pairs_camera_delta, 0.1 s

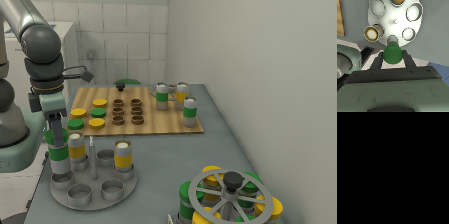R -271 55 735, -4 88 47, 47 43 -77, 54. Base. Camera 1414, 5 -88 -47

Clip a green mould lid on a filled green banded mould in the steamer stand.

position x=-1 y=+9 z=+6 rotation rx=-0.1 ry=+0.0 rz=+0.0 grip=-10
